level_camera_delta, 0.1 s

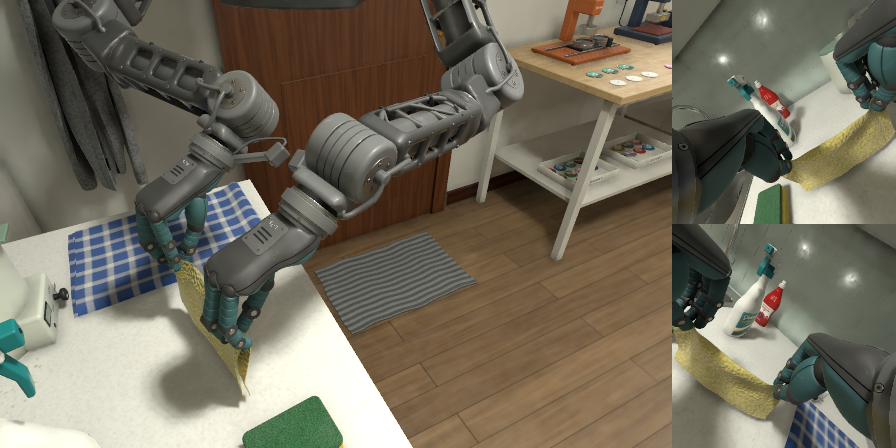R -230 384 433, -20 96 -18, -70 -27 -66, 0, tips 16 37 125, 22 49 125, 4 47 125, -13 47 122. L -124 380 317, -22 96 -17, 77 27 58, 0, tips 15 -41 123, 21 -55 125, 4 -54 124, -13 -50 122. Base. Camera 1407, -2 61 79, 100 4 0

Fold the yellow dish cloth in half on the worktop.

R524513520497500504500t501517494i498492497m500497498r500500500 L524512520497500504500t501493497i500506498m500500501r500500500 B500500500
